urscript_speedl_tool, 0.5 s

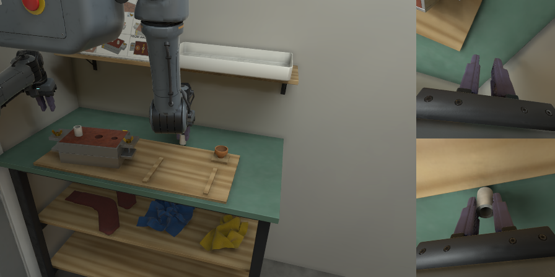R -73 601 1128, 4 99 15, -97 0 24, 26. L -601 491 1111, -2 96 29, -100 0 -8, 22. Base. Camera 651, 3 47 88, 100 -5 0

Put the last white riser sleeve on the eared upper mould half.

speedl(in_tool([0.157, 0.031, -0.084, -0.06, 0.03, -0.43]), a=5) # right
rq_move(255) # right
speedl(in_tool([0.000, 0.000, 0.000, 0.00, 0.00, 0.00]), a=5) # left
rq_move(195) # left
set_base([0.000, 0.000, 0.000])
